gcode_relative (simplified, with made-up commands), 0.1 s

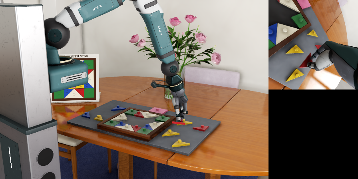R 495 -267 801, -31 -31 -90, 93 12 -36, 4, tips 15 32 124, 16 58 126, 7 43 69. Base. Camera -628 -1034 1338, 70 65 -29, 68 -73 -1

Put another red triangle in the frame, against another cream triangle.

G91 G1 X2.0 Y13.7 Z2.5 A0.7 B4.6 C9.3 S0.5
M100 (middle) 0.0 0.1 0.9
